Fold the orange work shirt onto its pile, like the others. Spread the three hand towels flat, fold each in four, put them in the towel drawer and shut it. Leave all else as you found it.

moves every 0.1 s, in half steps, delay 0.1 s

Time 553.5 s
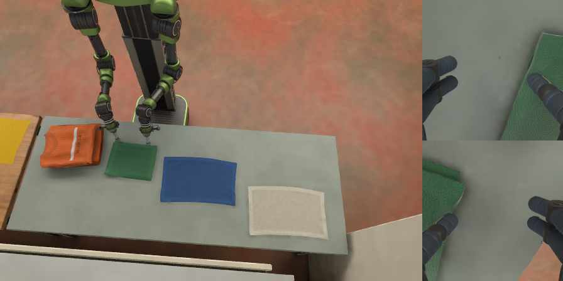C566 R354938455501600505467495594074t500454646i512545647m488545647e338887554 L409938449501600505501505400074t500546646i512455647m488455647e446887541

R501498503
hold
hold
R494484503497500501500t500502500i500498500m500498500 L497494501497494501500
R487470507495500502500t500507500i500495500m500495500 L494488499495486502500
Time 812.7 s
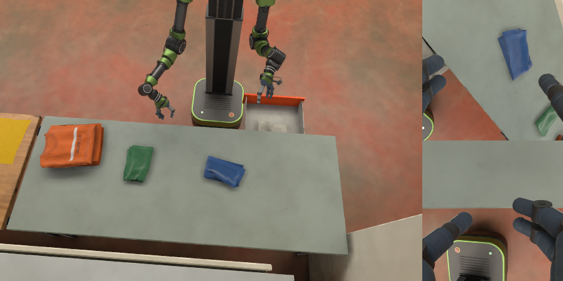C566 R433920472518593468402520502042t500470646i512529647m488529647e448856562 L577853464496582443438453437100t500559646i512442647m488442646e577863578

B548469500
B551467500
B554465500
B555465500
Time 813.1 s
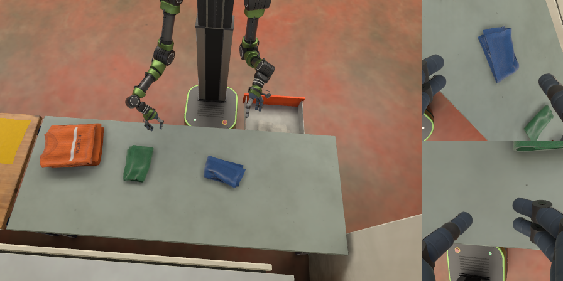C566 R416921450518593469402520502042t500470646i512529647m488529647e432856541 L560854443496582443437453437100t500559646i512442647m488442646e561863557

B555465500
B553466500
B550467500
B546470499
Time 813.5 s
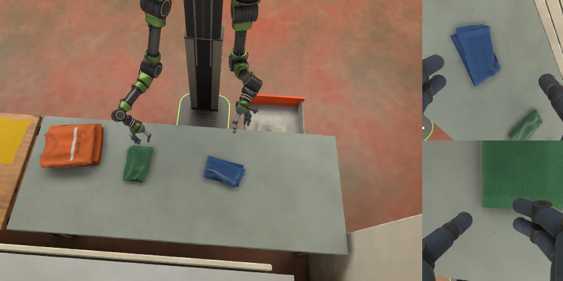C566 R399921428518593469402520502042t500470646i512529647m488529647e415856519 L542854420496582443437454437100t500559646i512442647m488442646e544863535

B541474499
B535478500
B528482500
B520487500
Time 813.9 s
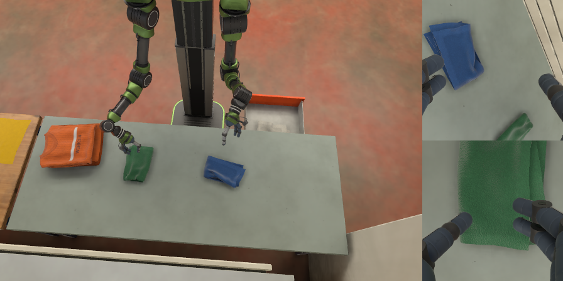C566 R387921413518593469402520502042t500470646i512529647m488529647e403857505 L531854405496582443437454437100t500559646i512442647m488442646e532863520

B512493500
hold
L506498506
hold
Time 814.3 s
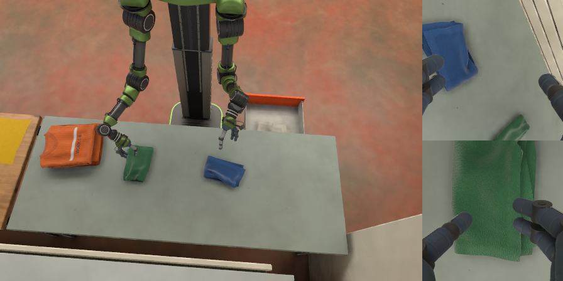C566 R385921410518593469402520502042t500470646i512529647m488529647e401857502 L529853403496582443437454437100t500559646i512442647m488442646e530863517

hold
hold
hold
hold
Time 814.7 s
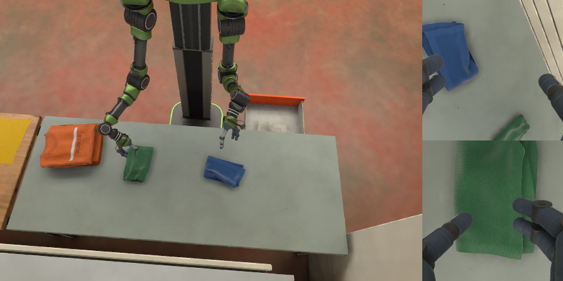C566 R385921410518593469402520502042t500470646i512529647m488529647e401856501 L529854403496582443437454437100t500559646i512442647m488442646e530863517

hold
hold
hold
hold
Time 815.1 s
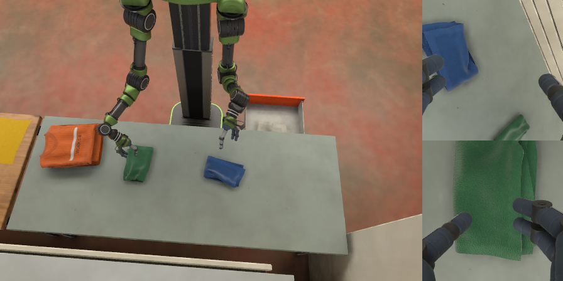C566 R385921410518593468402520502042t500470646i512529647m488529647e401856502 L529853403496582443437453437100t500559646i512442647m488442646e530863517

hold
L496512500502506496500t500499500i500501500m500501500
L491528500506512494500t500497500i500503500m500503500
L485548499510520490500t500493501i500505501m500506501
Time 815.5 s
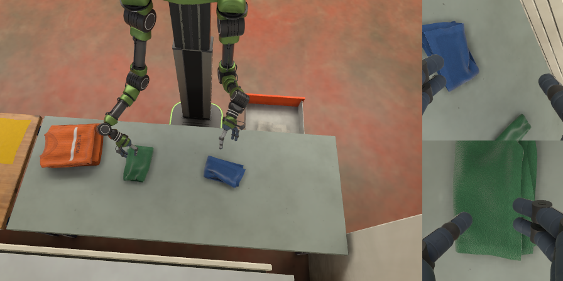C566 R385921410518593469402520502042t500470646i512529647m488529647e401856501 L528856403496583444435455439098t500558646i512443647m488443646e530863517

L480564498514528487500t500497500i500503500m500503500
L479572497515532485500t500496500i500504500m500504500
L476576498516532484500t500488500i500510500m500509500
L476576498516532484500t500500499i500500499m500501500
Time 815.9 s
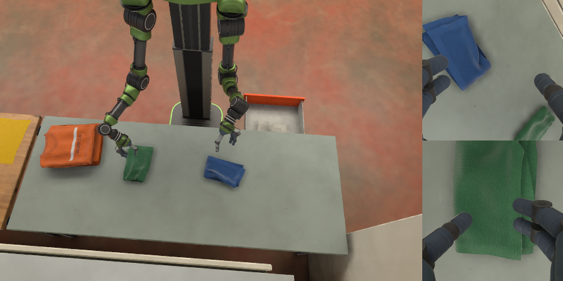C566 R385921410518593469402520502042t500470646i512529647m488529647e401856501 L524868402494588452421467448086t500552646i512448647m488449647e530863514

L475576496516532484500t500492500i500507500m500507500
L475576496516534484500t500501500i500501500m500501500
L476576498516534484500t500497500i500504500m500504500
L476576498516534484500t500495500i500505500m500504500
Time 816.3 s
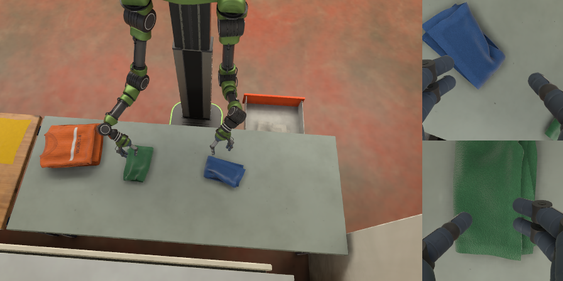C566 R385921410518593469402520502042t500470646i512529647m488529647e401856502 L520882401495593462409480463078t500547646i512453647m488453647e530862510

L476576498518532485500t500497500i500503500m500503500
L475576496518532485500t500494500i500505500m500504500
L475576496516532484500t500487498i500511499m500511499
L475574496515532485500t500498500i500502500m500502500
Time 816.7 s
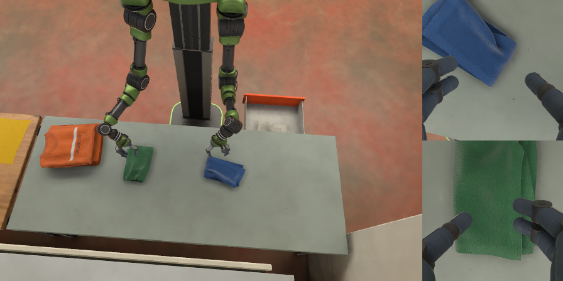C566 R385921410518593469402520502042t500470646i512529647m488529647e401856502 L515896400498596473402493481065t500541646i512458646m488458647e530861503

L474574497515532485500t500491499i500508500m500508500
L476574498516532484500t500503500i500499500m500499500
L474576497516534484500t500499500
L477578496516532484500t500502500i500501500m500501500
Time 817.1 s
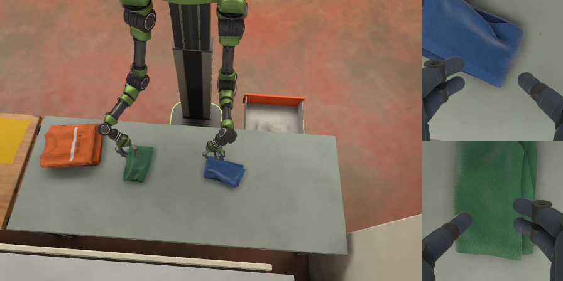C566 R385921410518593469402520502042t500470646i512529647m488529647e401856502 L511910400504598482400504501058t500537645i512462646m488462647e529859496

L477578496515532485500i500500501m500501500
L480584498514526487500t500496500i500504500m500504500
L484590500509520491500t500499500i500502500m500502500
L490596501505512496500t500495500i500504500m500504500
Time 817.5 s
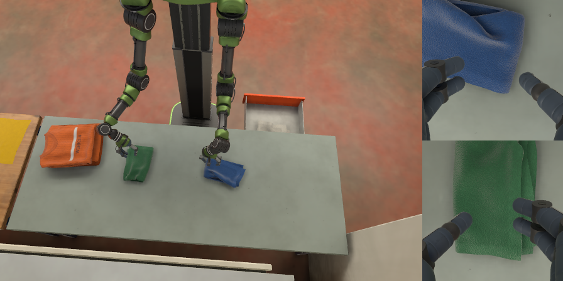C566 R385921410518593469402520502042t500470646i512529647m488529647e401856502 L507926399510599490402511519054t500535645i512464647m488464647e526856487

L496598503t500501500i500501500m500501500
L501584503
L501564503i500499500m500499500
L502536501
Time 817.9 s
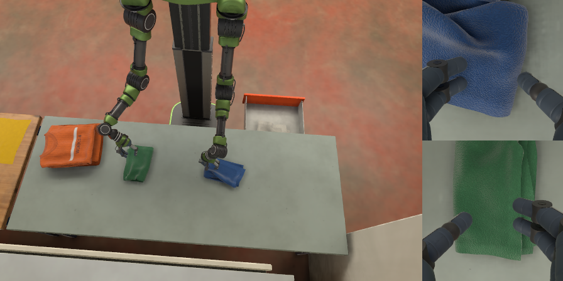C566 R385921410518593469402520502042t500470646i512529647m488529647e401857502 L507942399510599491403512522054t500536645i512465647m488465647e525854482

hold
hold
hold
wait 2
L499500502
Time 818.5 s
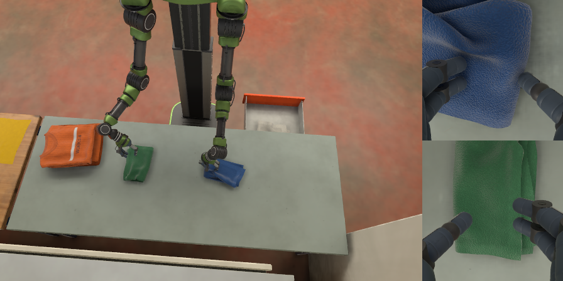C566 R385921410518593469402520502042t500470646i512529647m488529647e401856502 L507944399510599490403512521054t500536645i512465647m488465647e525854481

L496502503
L494504503
L496506503
L499506502
L502506501
